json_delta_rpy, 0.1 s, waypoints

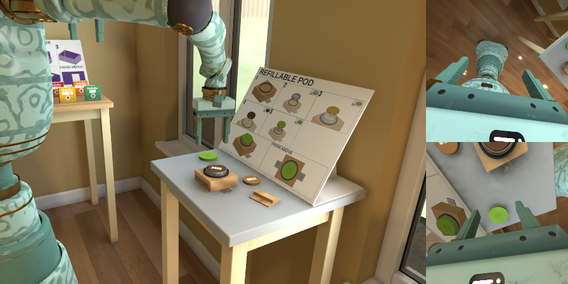R 382 -463 79, -1 0 -100, -77 64 1, 72. L 349 -6 339, 0 0 -100, 0 -100 0, 110. Base. Camera -412 -922 403, 82 47 -34, 51 -86 3

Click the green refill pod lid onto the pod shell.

{"right": {"position": {"x": 32.2, "y": 25.1, "z": -10.9}, "rotation": {"roll": 0.0, "pitch": -0.2, "yaw": -0.5}}, "left": {"position": {"x": -0.2, "y": 0.0, "z": 0.0}}, "base": {"forward": 0.1, "left": -0.1, "turn_left": 0.0}}
